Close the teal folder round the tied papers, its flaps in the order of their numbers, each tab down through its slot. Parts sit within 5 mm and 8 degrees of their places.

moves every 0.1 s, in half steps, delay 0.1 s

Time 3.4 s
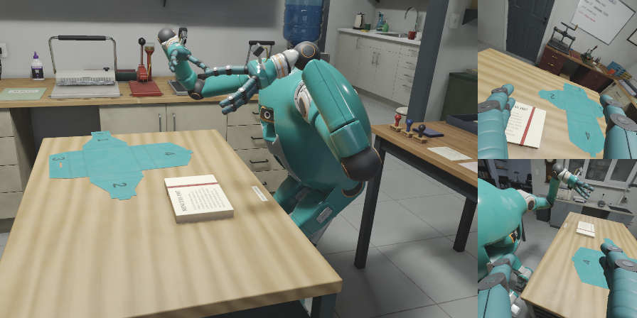C521 R462565634550538422421484441126t500425646i512574647m488574647e459601717 L492555509408535481467463587126t500575645i512426647m488426647e582594494

hold
R500494500 L500494500
R501478501e503474506 L503478500e494484500
R503460500500500503500e505454509 L504460502500500503500e493470501
R503448500e505442506 L503448500e494456500
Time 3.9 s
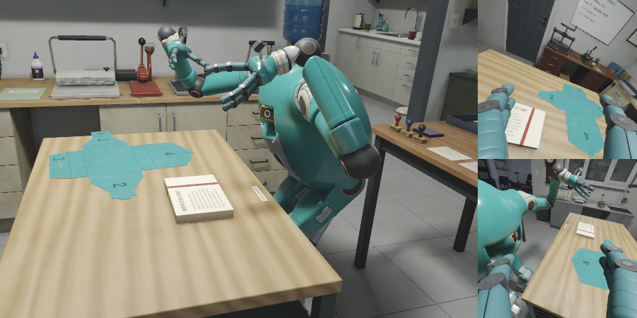C521 R462561634550538422421484441126t500425646i512574647m488574647e459598718 L492551509408535481468463587126t500575645i512426647m488426647e581592493

R501450501e506446503 L501450501e497452500
R500452500e507448502 L500450500e500452500
R500458500e510454502 L500458500e504458502
R500462500e513456502 L500462500e506460503
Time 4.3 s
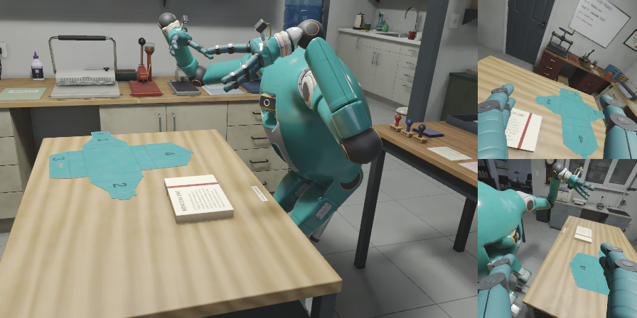C521 R462550634550538422421483441126t500425646i512574647m488574647e460586719 L492540509408534481468463587126t500575645i512426647m488426647e580582493

R499470499e517460504 L499472499e508466506
R496486498500500497500e518472502 L496486498500500497500e512478508
R496504498 L496502498
L497506500
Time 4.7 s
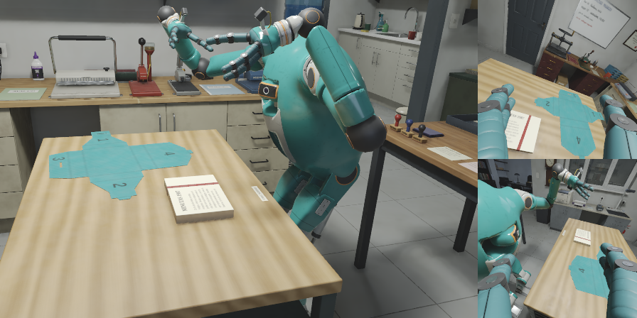C521 R462546634550537422421484441126t500425646i512574647m488574647e464578719 L492535509408535481467463587126t500575645i512426647m488426647e583574495

hold
hold
hold
R500498500
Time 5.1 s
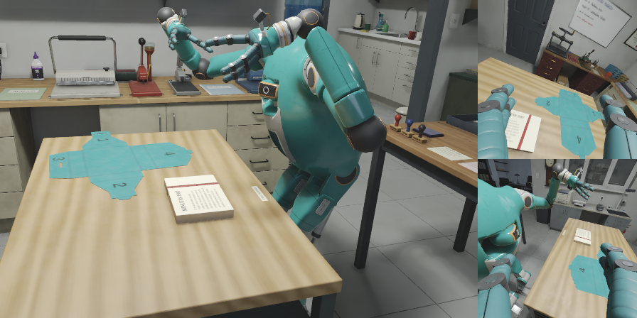C521 R462546634550538422421484441126t500425646i512574647m488574647e464578719 L492536509409535481467463587126t500575645i512426647m488426647e582575495

B499503500
B498507500
B497512501
B496516501
B496519501
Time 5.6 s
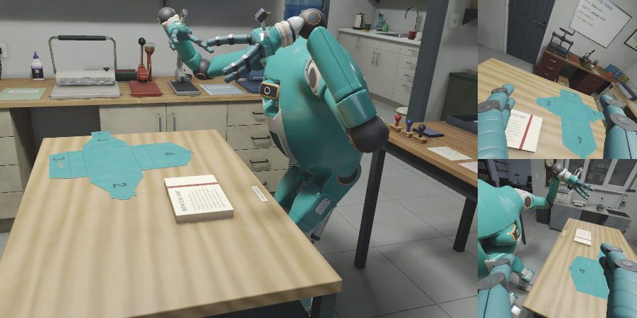C521 R463546632550537422421484441126t500425646i512574647m488574647e465578717 L493535507409535480467463587126t500575645i512426647m488426647e584575492

B495522501
B494525501
B493529501
B492531501
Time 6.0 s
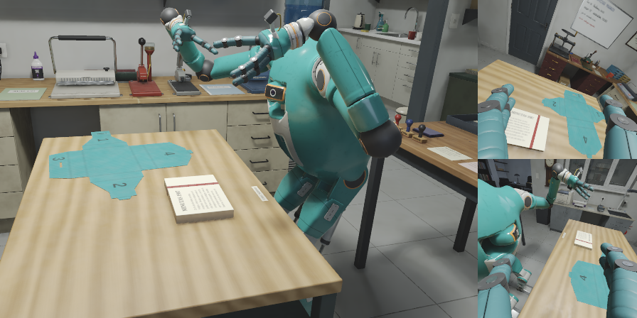C521 R468546621551537422421484441126t500425646i512574647m488574647e471578705 L499536497409535480467463587126t500575645i512426647m488426647e591574481

B491533502
B491535502
B491537502
B491537502
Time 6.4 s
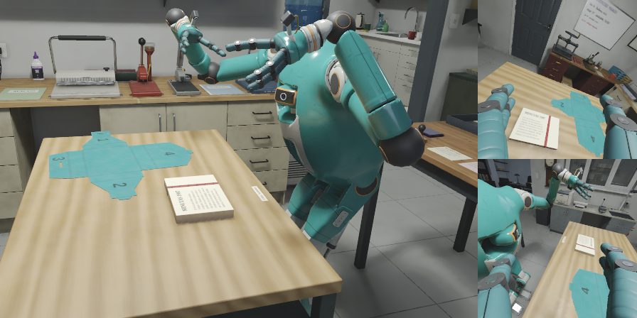C521 R475546609551537423421484440126t500425646i512574647m488574647e477578695 L507535485409535480466463587126t500575645i512426647m488426647e598574471

B491538502
B491538502
B491538501
B490538501
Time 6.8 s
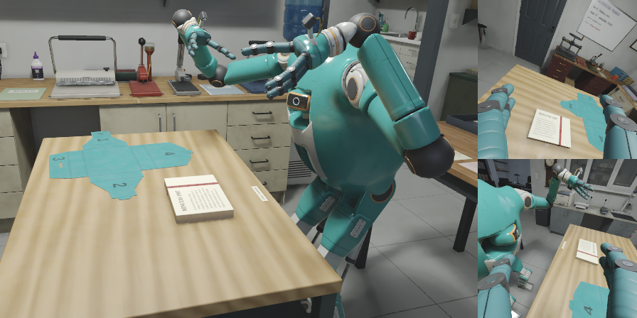C521 R484546594552538423422484440126t500425646i512574647m488574647e485578679 L516536470409535479466463586126t500575645i512426647m488426647e607574457

B491537502
B491535502
B492532502
B493530501
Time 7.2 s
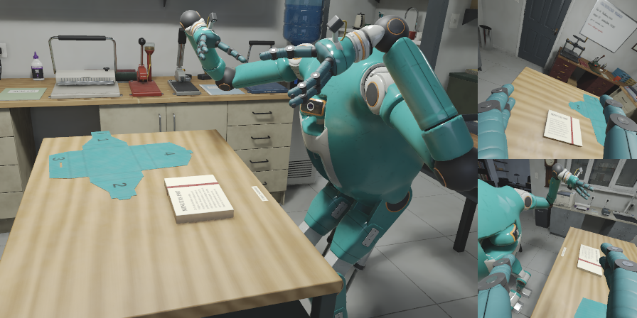C521 R494546577552538423422484439126t500425646i512574647m488574647e495578661 L526536453409535479465463586126t500575645i512426647m488426647e618574440

B493528501
B494525501
B495522501
B495518501
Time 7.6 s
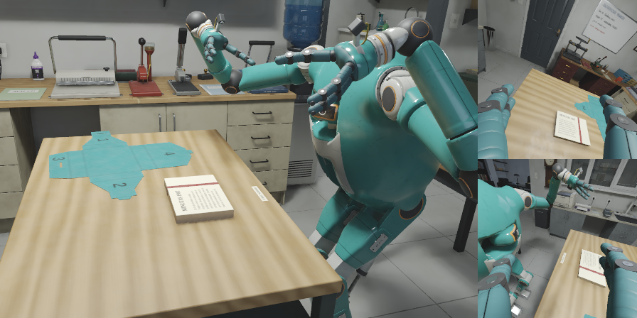C521 R499546568552538423422484439126t500425646i512574647m488574647e499578653 L532536444409535478465463586126t500575645i512426647m488426647e623575432

B496515501
B497511501
B498507500
hold
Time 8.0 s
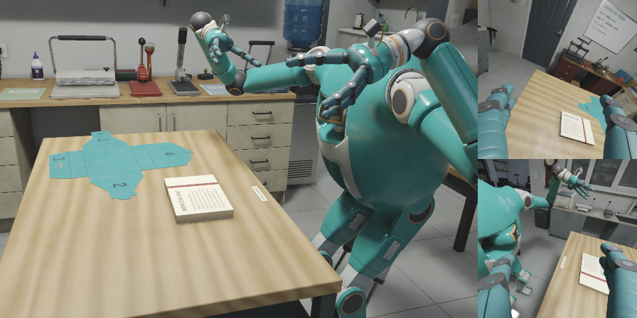C521 R503546562552538424423484439126t500425646i512574647m488574647e503578647 L536536438409535478465463586126t500575645i512426647m488426647e627575426

hold
hold
hold
hold
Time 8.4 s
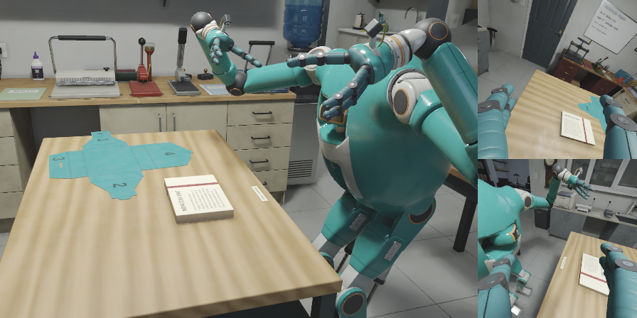C521 R503546562552538423422484439126t500425646i512574647m488574647e503578647 L536535438409535478465463586126t500575645i512426647m488426647e628575426

hold
hold
E499501
E484508
E456522
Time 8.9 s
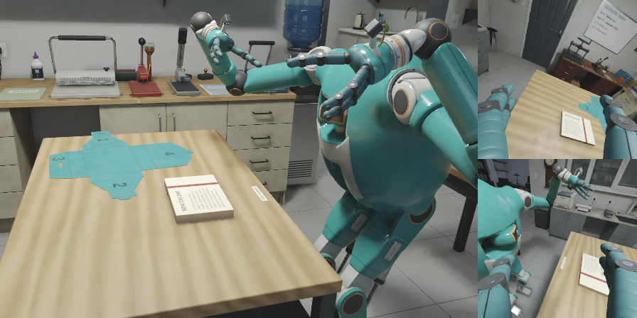C521 R503546561552538424422484439126t500425646i512574647m488574647e503578647 L537536437409535478465463586126t500575645i512426647m488426647e628575426

E422540
E393555
E377563
E378563
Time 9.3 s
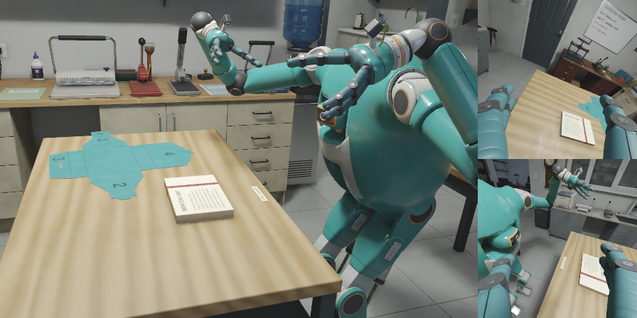C521 R503546561552538424422484439126t500425646i512574647m488574647e503578647 L537536437409535478465463586126t500575645i512426647m488426647e628575426

E396554
E429537
hold
hold
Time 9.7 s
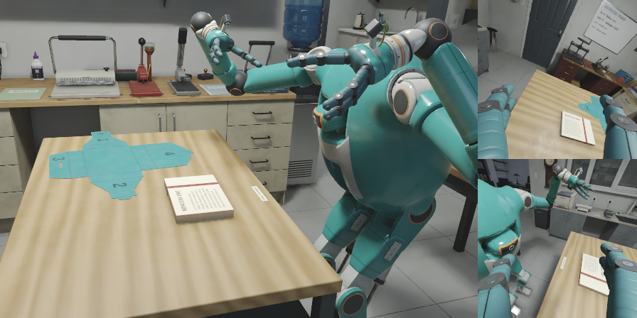C521 R503546561552538424422484439126t500425646i512574647m488574647e503578647 L537535437409535478465463586126t500575645i512426647m488426647e628575426

hold
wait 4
Lt500502499i500498499m500498499
Lt500510494i500490495m500490495
Lt500519488i500480489m500480489
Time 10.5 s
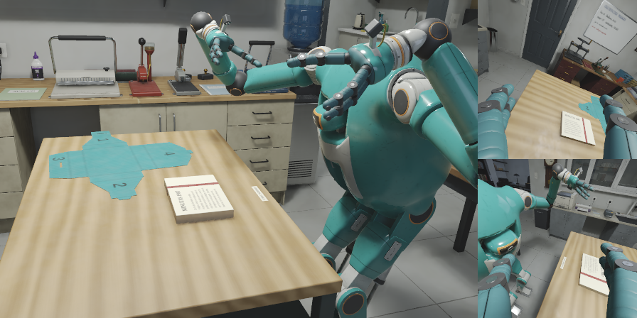C521 R503546561552538424422484439126t500425646i512574647m488574647e503578647 L537535437409535478465463586126t500576645i512425646m488425646e628575426

Lt500523483i500476484m500476484
Lt500518485i500481486m500481486
hold
hold
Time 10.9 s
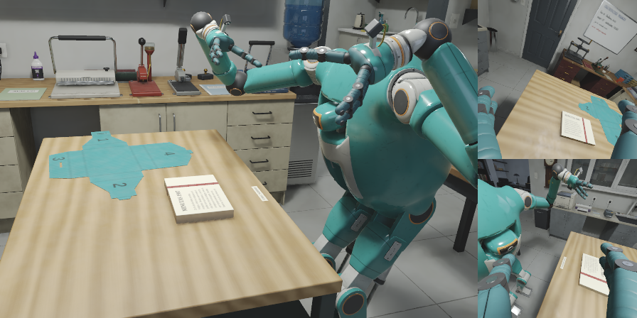C521 R503546561552538424422484439126t500425646i512574647m488574647e503578647 L537535437409535478465463586126t500600628i512401631m488401631e628575426

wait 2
Rt500498499i500503499m500503499
Rt500490494i500510495m500510495
Rt500481487i500520488m500520488
Rt500477483i500524484m500524484
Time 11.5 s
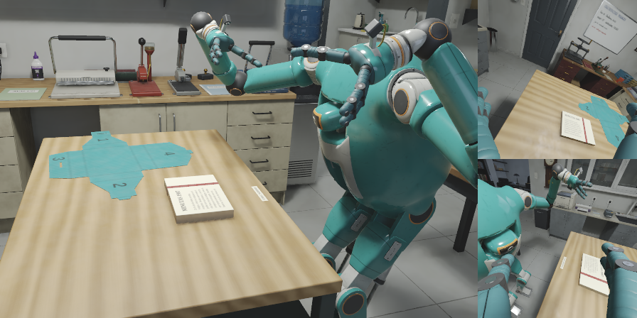C521 R503546561552538424422484439126t500422644i512577646m488577646e503578647 L537535437409535478465463586126t500602626i512400630m488400630e628575426

Rt500482485i500520486m500520486
hold
hold
hold
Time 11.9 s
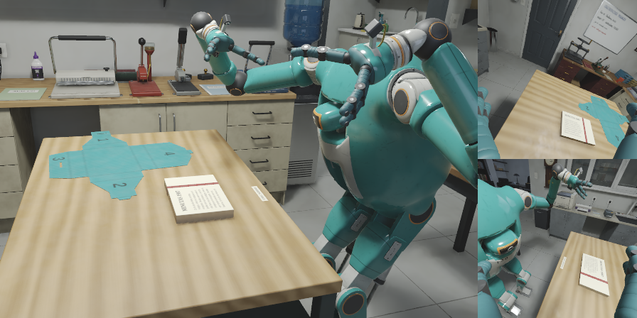C521 R503546561552538424422484439126t500400627i512601630m488601630e503578647 L537535437409535478465463586126t500602626i512400630m488400630e628575426

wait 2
R496502498500502500500
R489502491500506500500
R483504487500510500500
R475506482500514498500
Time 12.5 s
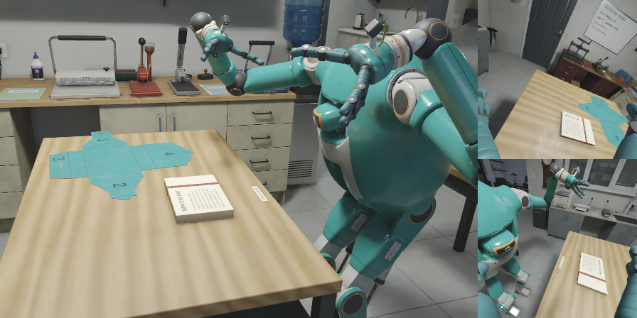C521 R502546560550537422421484441126t500398626i512602629m488602629e503578647 L537535437409535478465463586126t500602626i512400630m488400630e628575426

R467508480500518498500
R460510475500522500500
R452512473500526500500
R444512470500528500500
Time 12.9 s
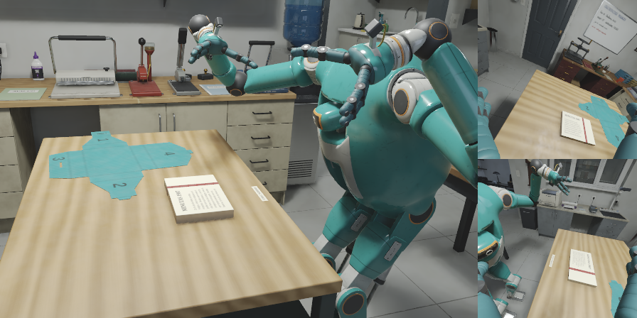C521 R492548554537537415412485455126t500398626i512602629m488602629e503578647 L537535437409535478465463586126t500602626i512400630m488400630e628574426

R436514470498532502500
R428514471498536502500
R422516473498538504500e500508494
R415516476496540506500
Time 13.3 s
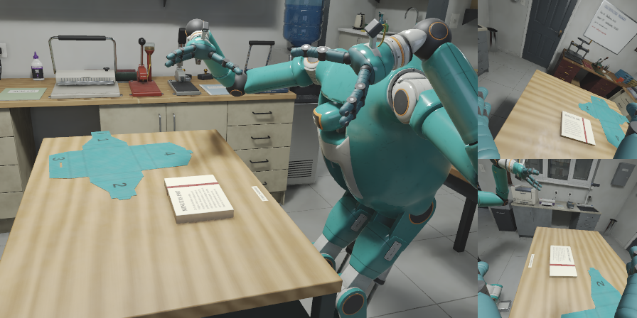C521 R476552548513537408404483479126t500398626i512602629m488602629e503579646 L537535437409535478465463586126t500602626i512400630m488400630e628574426

R409516480493540508500
R405514486493542512500
R402512489493544514500
R400508495493544518500
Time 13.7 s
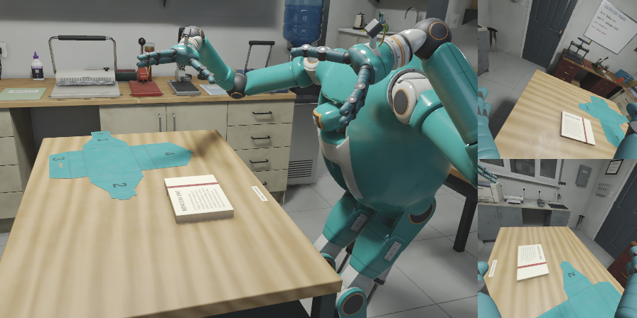C521 R455555544482532407404475510126t500398626i512602629m488602629e503581645 L537535437409535478465463586126t500602626i512400630m488400630e628574426

R404506502493542522500e500504498
R407500506490540525500e502504500
R413494510490538529500e502504498
R423490513490534533500e502506496
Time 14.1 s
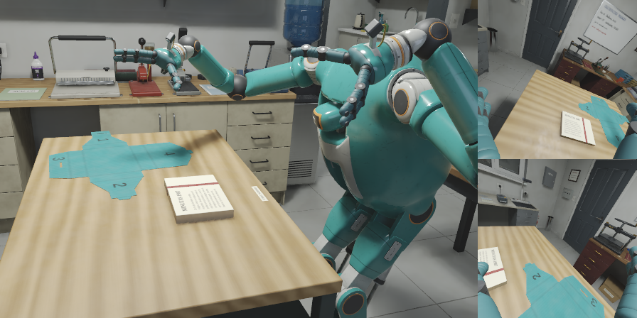C521 R436555545454522414415462536126t500398626i512602629m488602629e503581644 L537535437409535478465463586126t500602626i512400630m488400630e628574426

R433486514492530536500e500508496
R445480510493526540500e500508494
R460476505493520546500e500508494
R476474500495514548500e502508494
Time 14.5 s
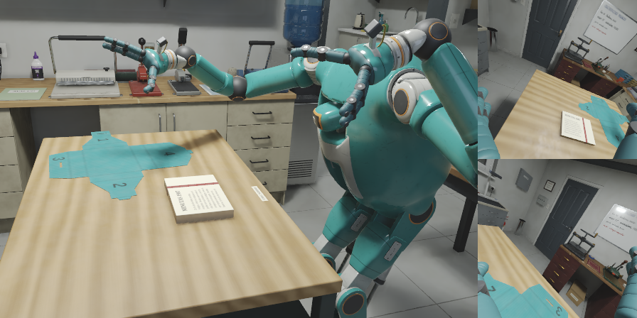C521 R421549548433497426441441556126t500398626i512602629m488602629e503583643 L537535437409535478465463586126t500602626i512400630m488400630e628574426

R492478493501508548500e500510494
R507476484503500550500e501508492
R520484473507494551500e499506492
R534486464511490553500e499500492
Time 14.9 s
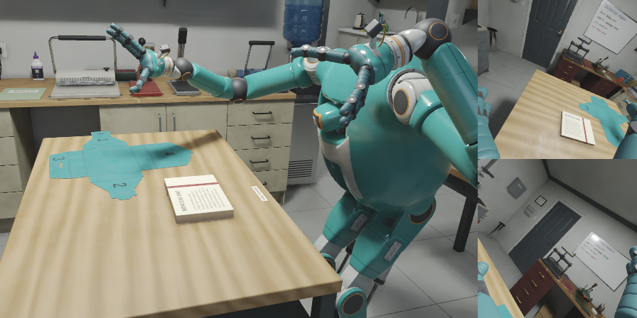C521 R422544544438474426467423555126t500398626i512602629m488602629e503584642 L537535437409535478465463586126t500602626i512400630m488400630e628574426

R545496457515486551500
R553504451521480549500
R555516450527478546500e492490493
R557522450531478544500e491486491
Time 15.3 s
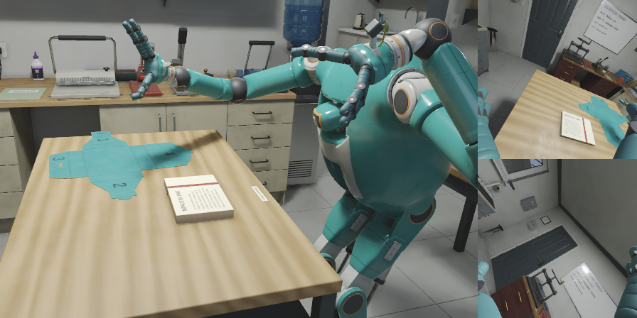C521 R432545535458466416489410542126t500398626i512602629m488602629e503584640 L537536437409535478465463586126t500602626i512400630m488400630e628574426

R555534450533478542500e491484489
R549542455537478541500e489480489
R543554459542478537500e489478489
R534564468546482535500e489476491
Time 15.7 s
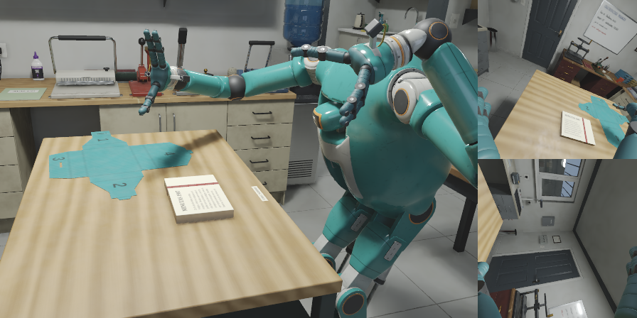C521 R446555524484484403516402514126t500398626i512602629m488602629e500579637 L537536437409535478465463586126t500602626i512400630m488400630e628575426

R526568478548484533500e489476491
R515576487550486529500e489476489
R504578496550490525500e491476489
R492576505551494523500e493476491
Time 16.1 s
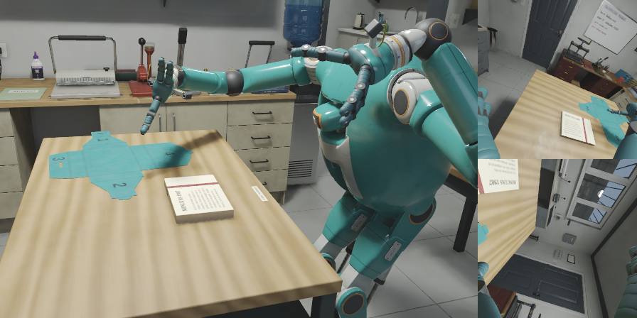C521 R450569520494513401536408486126t500398626i512602629m488602629e499576636 L537535437409535478465463586126t500602626i512400630m488400630e628575425

R483578517551498521500e491478491
R474572526551502521500e492478493
R470564534549504519500e494478494
R463558540547506517500e494478494
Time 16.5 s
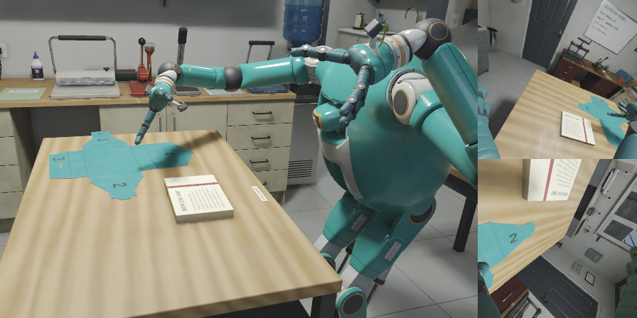C521 R446586525490547412550426455126t500398626i512602629m488602629e497571634 L537535437409535478465463586126t500602626i512400630m488400630e628575425

R459552545545510517500e494480494
R459544549543512517500e496482494
R456532551539512517500e496482494
R458528551537512514500e496486494
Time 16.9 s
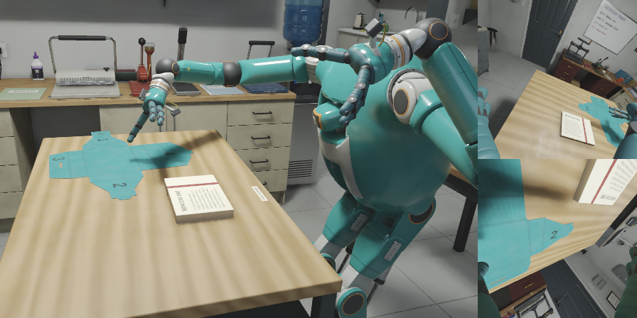C521 R436598536477571433554452431126t500398626i512602629m488602629e496567633 L537535437409535478465463586126t500602626i512400630m488400630e628574426

R458520551533514514500e494486494
R461510549529514514500e496486496
R465506548525514512500e498488496
R469504542523514510500e498490496
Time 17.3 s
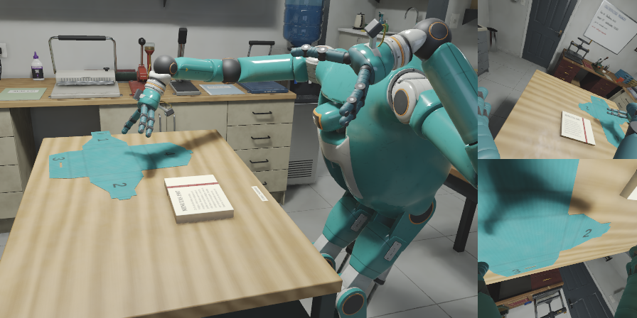C521 R427602547464581454550475417126t500398626i512602629m488602629e495564632 L537535437409535478465463586126t500602626i512400630m488400630e628575426

R474502536521512509500e498490496
R478500533517510509500e498494498
R482494527514508507500
R487498521510506505500
